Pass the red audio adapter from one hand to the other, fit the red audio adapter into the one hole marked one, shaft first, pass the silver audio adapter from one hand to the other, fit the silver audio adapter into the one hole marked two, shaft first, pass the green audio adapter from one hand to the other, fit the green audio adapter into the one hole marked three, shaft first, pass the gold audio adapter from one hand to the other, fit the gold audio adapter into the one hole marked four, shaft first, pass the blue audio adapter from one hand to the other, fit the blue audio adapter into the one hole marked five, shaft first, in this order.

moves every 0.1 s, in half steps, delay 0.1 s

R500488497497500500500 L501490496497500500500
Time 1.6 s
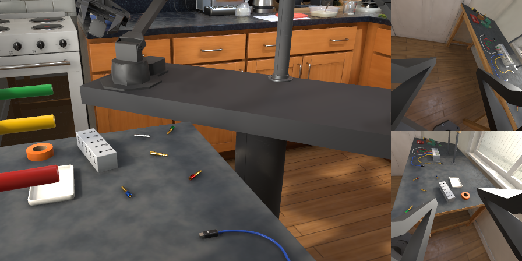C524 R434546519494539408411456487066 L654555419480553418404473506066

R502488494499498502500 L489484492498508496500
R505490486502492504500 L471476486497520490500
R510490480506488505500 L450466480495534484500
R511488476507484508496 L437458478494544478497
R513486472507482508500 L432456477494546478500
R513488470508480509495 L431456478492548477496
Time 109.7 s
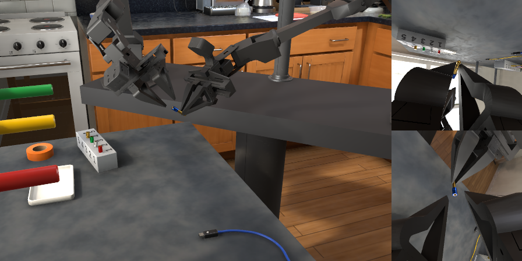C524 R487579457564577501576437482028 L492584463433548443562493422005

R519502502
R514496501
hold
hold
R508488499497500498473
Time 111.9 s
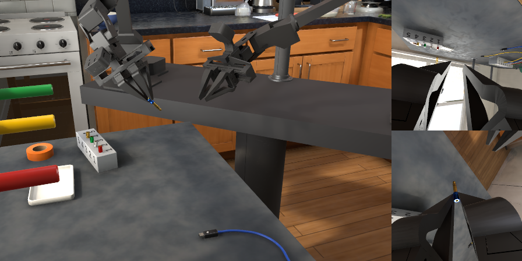C524 R474576458550585487584448482008 L506576467434549443562493422020

R402468521466508542500 L589428501
R402474521465506544500 L572436504501504508500
R398482523466504545500 L546448505
R395490524466502545500
R392498524469498544500
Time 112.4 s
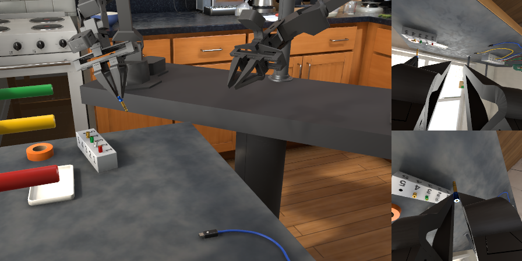C524 R456577463523592469595472486008 L521569467433549444561494421020

R389504525472496544500
R396510522476496542500
R408516519480494537500
R435530514485494526500
R460538507491496516500
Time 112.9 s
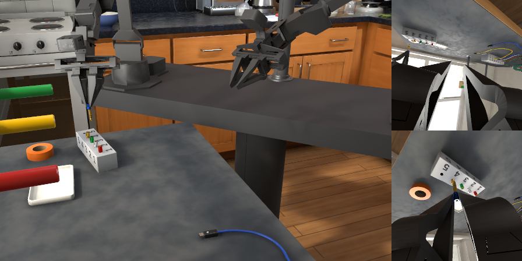C524 R436583468499591458600497491008 L521569467433549444561494421020

R479526502494498508500
R491516498
hold
L498466506
R497494498
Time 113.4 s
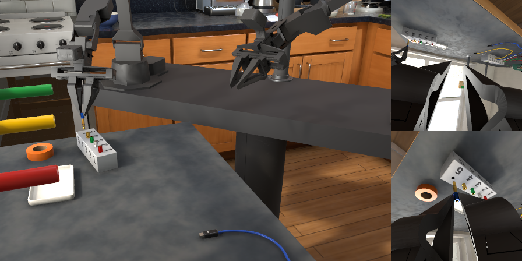C524 R433589469495590456600502492008 L521569467433549444561494421020

R497498498
R498504499
R498508499
R497510500
R497510500496502499500
R498510499
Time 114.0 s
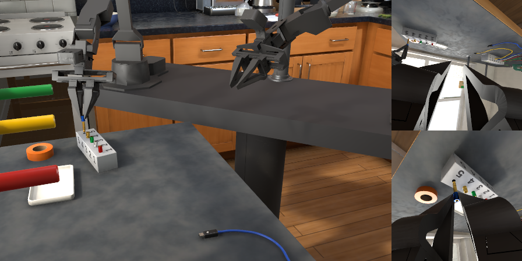C524 R433591469495590456600502492008 L521569467433549444561494421020

R497512498
R497512498
R496514499
R496514499
R497516500498500499500
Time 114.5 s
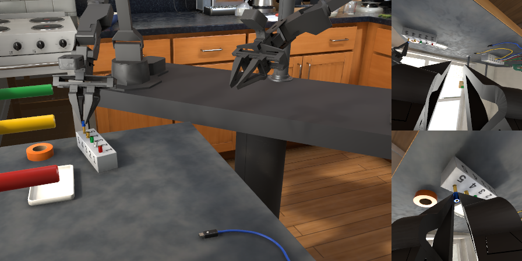C524 R433594470495589455600502492008 L522569467433549444561494421020

R497518500
R497522500
R499524502
R498522503
R498520503
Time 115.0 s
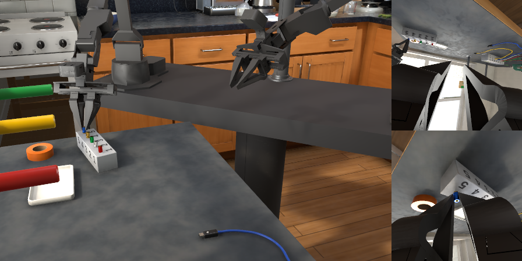C524 R433599469495589454600501492008 L522569467433549444561494421020

R498516503
R498516506
hold
hold
R500512503500500500500
R503510500499500502500
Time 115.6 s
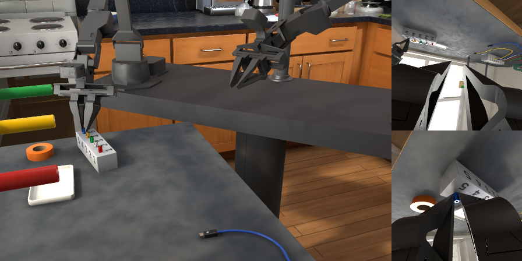C524 R433599469495588453600501492008 L522569467433549444561494421020

R504516501
R504522501499500502500
hold
R505522504
hold
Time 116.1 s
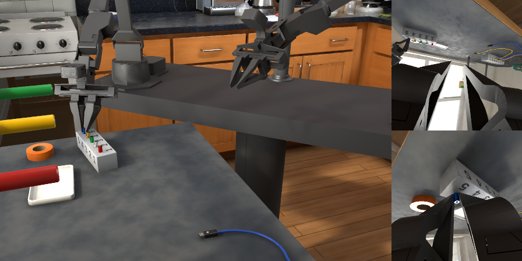C524 R433600469494587451600502492008 L522569467433549444561494421020

hold
R502500497498500499512
R500482490496500499500
R493480490494502501500
R492476491
R494456495
